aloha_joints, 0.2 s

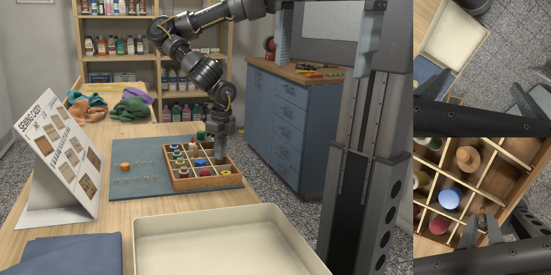R joints 64 48 -118 132 -63 -44 60, 249 -298 67, 0 0 -100, -95 -31 0, 17. L joints 127 27 -119 98 -75 30 156, 538 245 446, 0 0 -100, 0 100 0, 110. Torso joints 877. Base. Camera 928 524 505, -57 -75 -34, -80 60 1
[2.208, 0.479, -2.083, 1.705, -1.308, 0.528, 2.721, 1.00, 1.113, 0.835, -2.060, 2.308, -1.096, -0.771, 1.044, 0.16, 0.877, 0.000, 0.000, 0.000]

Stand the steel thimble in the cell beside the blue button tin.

[2.208, 0.479, -2.084, 1.704, -1.308, 0.528, 2.720, 1.00, 1.115, 0.828, -2.062, 2.309, -1.104, -0.773, 1.059, 0.00, 0.877, 0.000, 0.000, 0.000]
